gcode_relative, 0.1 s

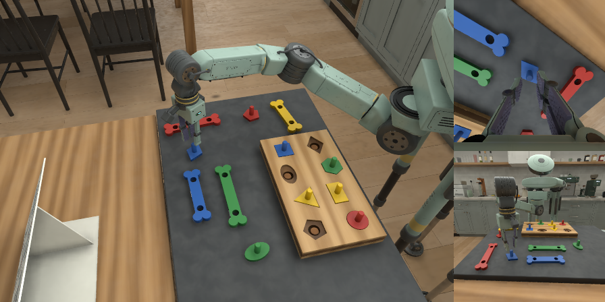R 819 116 76, -1 0 -100, 83 -55 -1, 27. Base. Camera 555 789 822, 15 -64 -75, -98 -22 -1

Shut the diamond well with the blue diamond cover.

G91 G1 X0.1 Y-0.1 Z-0.9
